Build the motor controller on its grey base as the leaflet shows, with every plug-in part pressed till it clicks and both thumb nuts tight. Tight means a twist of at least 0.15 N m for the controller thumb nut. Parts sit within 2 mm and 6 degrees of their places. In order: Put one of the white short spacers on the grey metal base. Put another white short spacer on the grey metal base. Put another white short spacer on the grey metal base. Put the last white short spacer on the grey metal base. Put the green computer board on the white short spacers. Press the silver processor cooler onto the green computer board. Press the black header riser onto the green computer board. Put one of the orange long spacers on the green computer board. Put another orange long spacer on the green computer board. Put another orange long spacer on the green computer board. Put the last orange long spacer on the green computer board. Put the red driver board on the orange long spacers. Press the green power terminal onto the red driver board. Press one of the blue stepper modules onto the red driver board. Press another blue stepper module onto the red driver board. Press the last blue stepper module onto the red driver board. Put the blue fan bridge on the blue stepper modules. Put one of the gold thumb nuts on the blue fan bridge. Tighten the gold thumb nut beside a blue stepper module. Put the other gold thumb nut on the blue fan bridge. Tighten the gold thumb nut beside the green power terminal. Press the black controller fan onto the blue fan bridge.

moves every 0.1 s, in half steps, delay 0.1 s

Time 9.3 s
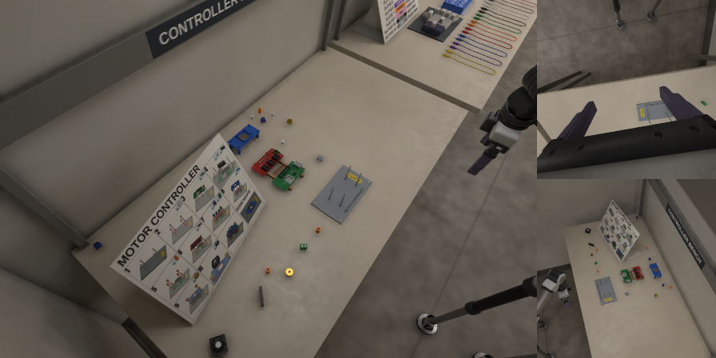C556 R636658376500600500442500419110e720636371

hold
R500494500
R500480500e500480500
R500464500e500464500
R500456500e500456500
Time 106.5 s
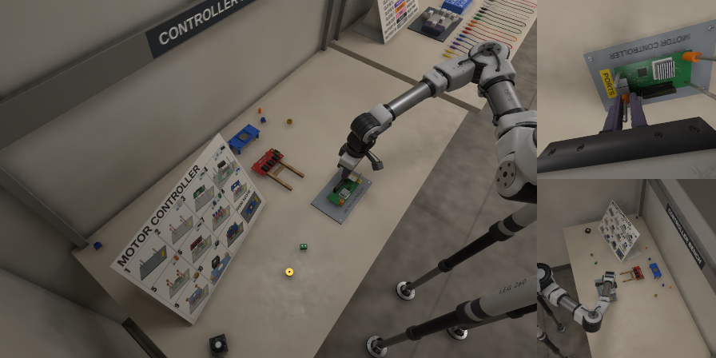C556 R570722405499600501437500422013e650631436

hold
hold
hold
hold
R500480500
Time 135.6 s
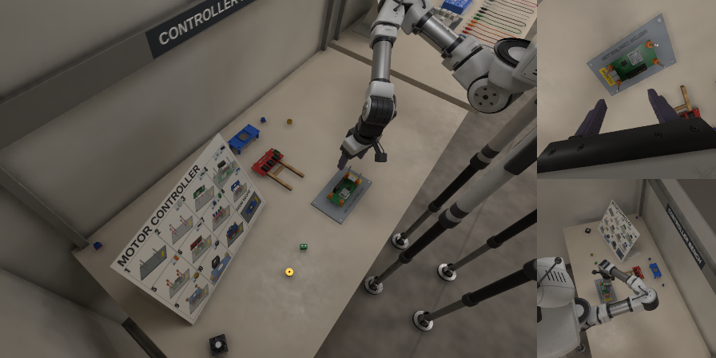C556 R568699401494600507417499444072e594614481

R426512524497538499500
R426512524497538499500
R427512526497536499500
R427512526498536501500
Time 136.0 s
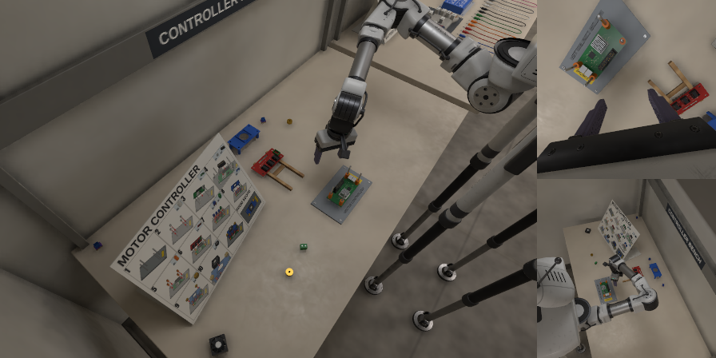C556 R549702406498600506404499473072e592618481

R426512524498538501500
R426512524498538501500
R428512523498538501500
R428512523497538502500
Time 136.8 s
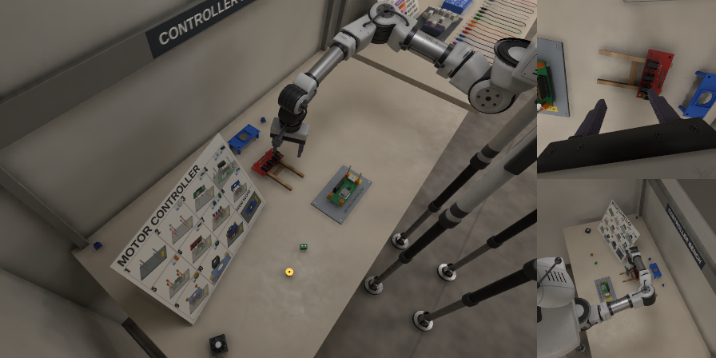C556 R517707416500600502404500530072e584627474

R436532521498538504500
R444540518498536504500
R463542512499532503500
R483536503499526503500
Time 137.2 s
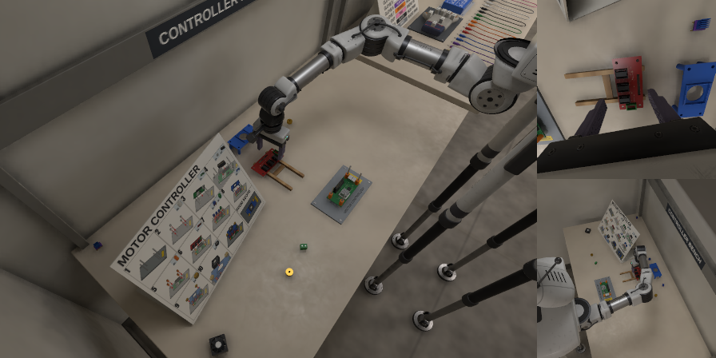C556 R505713420499600501415499553072e579633469

R496520500499514503500
hold
R500500500500500500500
hold
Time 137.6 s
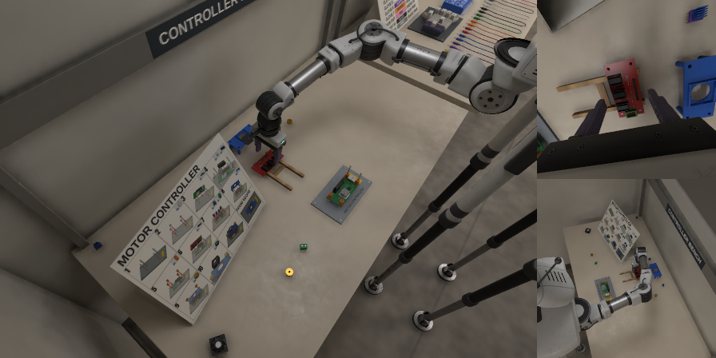C556 R502718420498600500422498563072e578636467

hold
hold
R502522499
R504544500
R503548501
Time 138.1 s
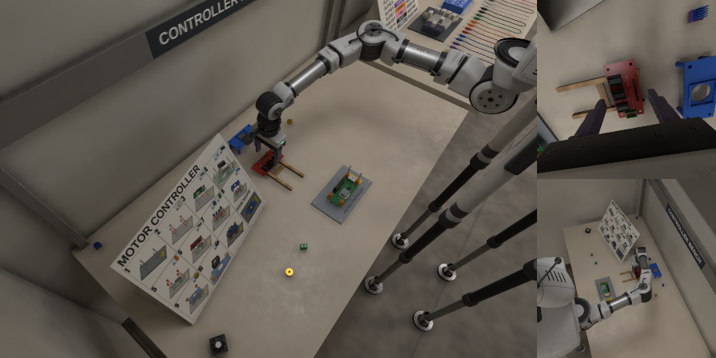C556 R503720420498600500422499563072e578637467

R500536500
R500518500
hold
R500500500
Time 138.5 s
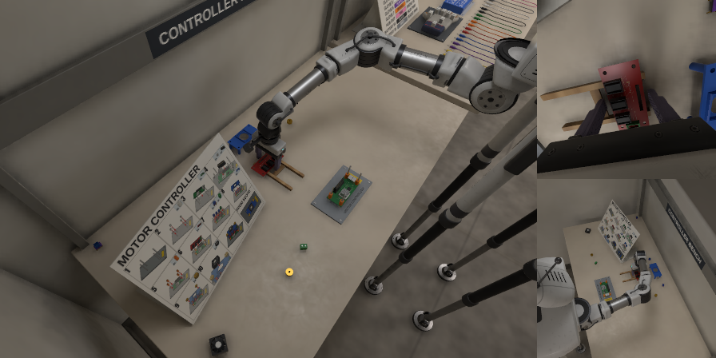C556 R503728420499600500422499562072e577641466

R500500500500500500460
R500500500500500500460
R500500500500500500460
R500500500500500500460
R500500500500500500490
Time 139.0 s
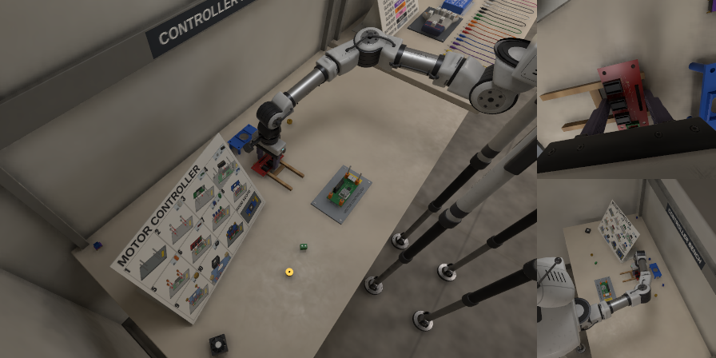C556 R503728420499600501422499562058e577641466

R500500500500500500490
R500500500500500500490
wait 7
R505474497
R515446494
R542434481
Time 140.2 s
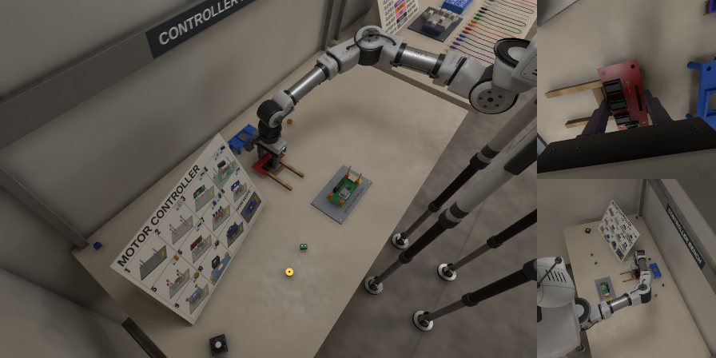C556 R503726420499600500422499562057e578640467

R568438466
R585450459
R593462454
R597468452
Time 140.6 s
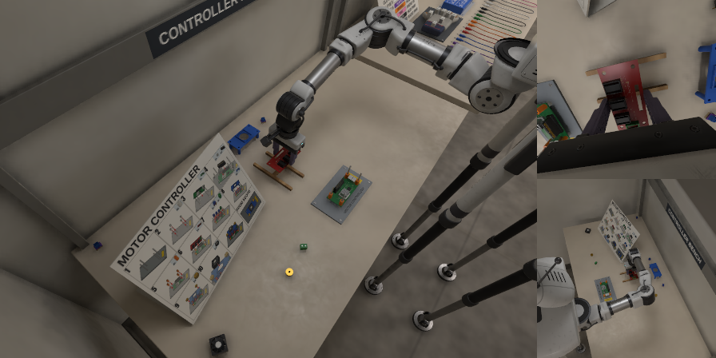C556 R516713414498600501422498562057e583629473

R597470452
R597470452
R597470452
R597470452
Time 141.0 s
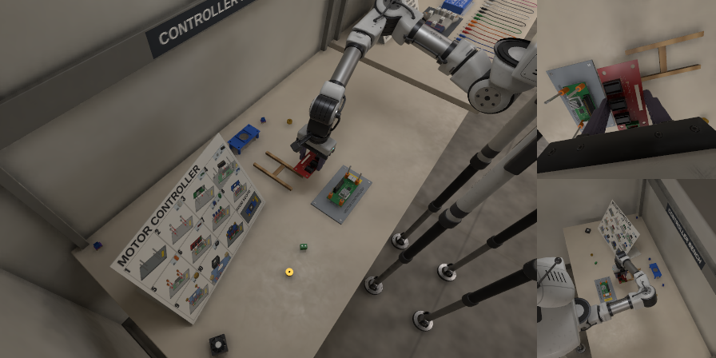C556 R540705403498600501422498562057e587621477

R597474452500500500500
R595486453
R587500455
R559522471
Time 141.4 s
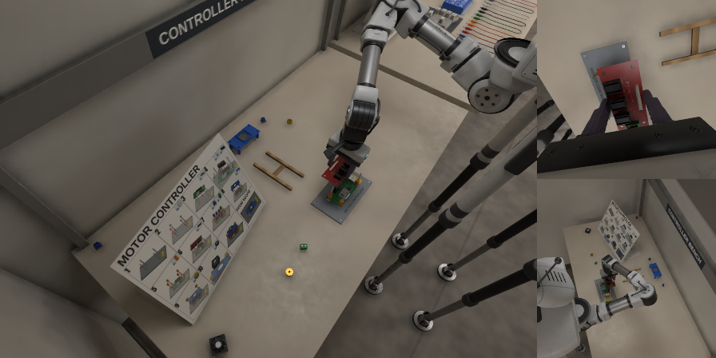C556 R559701394497600501422497562057e589615476

R527540487
R507530496
hold
R500500500
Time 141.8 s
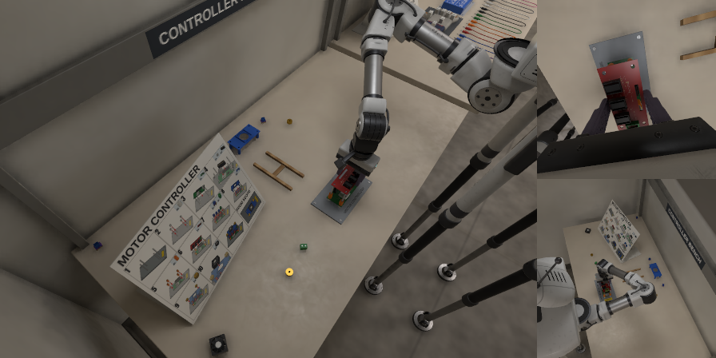C556 R567707390498600501422498562057e586617474

hold
hold
R500508500
R500514500
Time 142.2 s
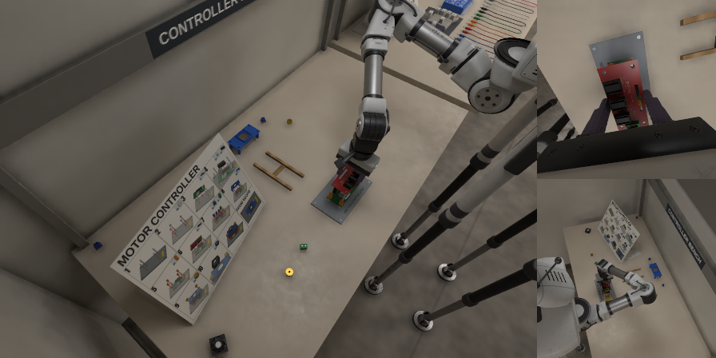C556 R567707390498600501422498562057e586618474

R500514500
R500512500
R500512500
R500514500
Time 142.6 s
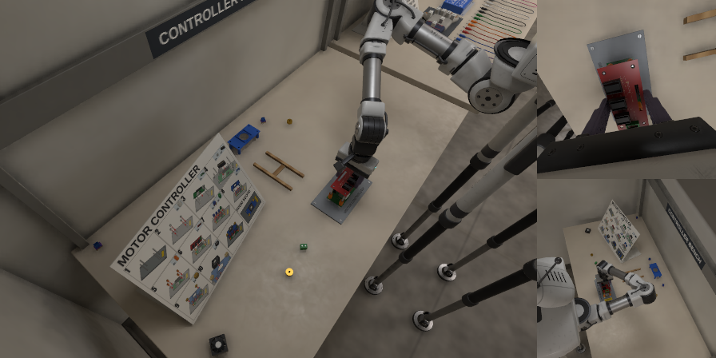C556 R567710391498600501422498562057e585619474

R500524500
R500536500
R500534500
R500526500
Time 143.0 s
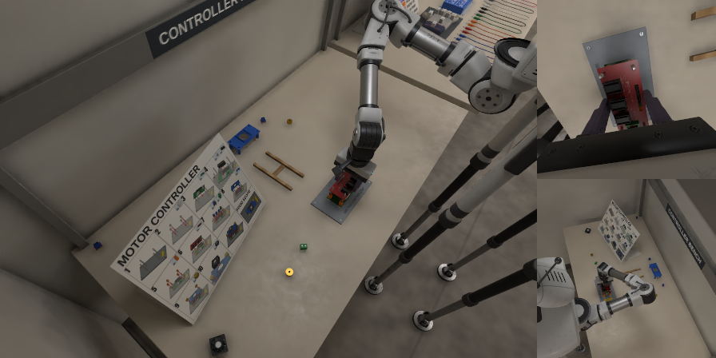C556 R567716391498600501422498562057e584622473

R500516500
R500512500
R500512500
R500510500
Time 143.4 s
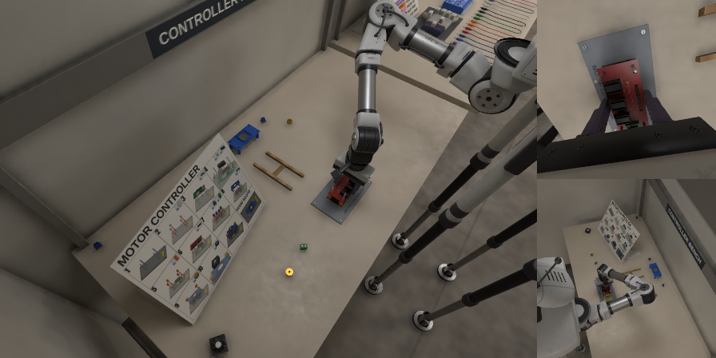C556 R567720391498600501422498562057e583625473

R500506500
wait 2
R500504500500500500510
R500504500500500500508
hold
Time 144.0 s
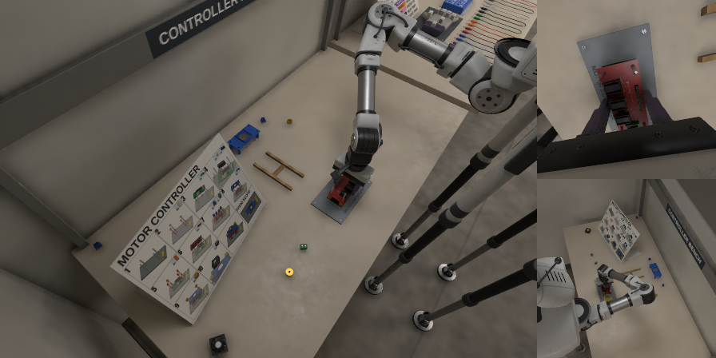C556 R567721391498600501422498562057e583626473

hold
hold
hold
hold
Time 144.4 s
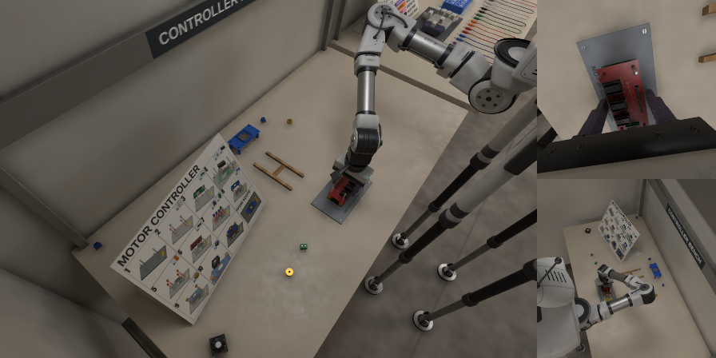C556 R567721390498600500422498562065e583626473

hold
R500476500
R500450500500500500464
R500424500500502500500
R495412496500506500500
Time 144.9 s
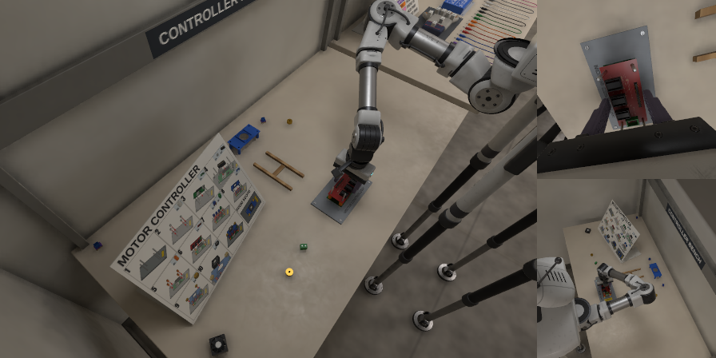C556 R567717390498600501422498562058e584623473

R481424474500516500500
R462448450500526500500
R450482432499532498500
R443508424499534498500
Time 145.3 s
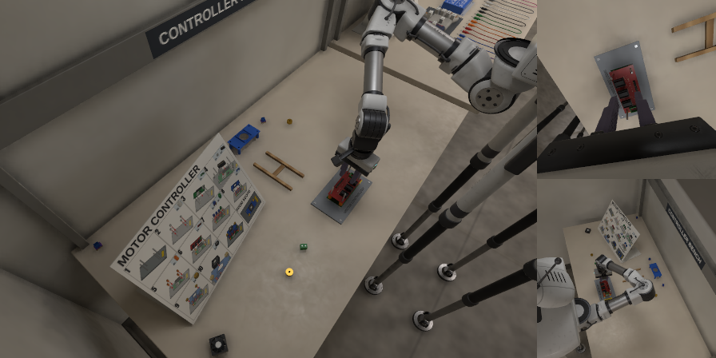C556 R563700385498600500430498571029e584615470

R441520421500534500500
R439520422500532500500
R438520420500532500500
R439520422501534502500
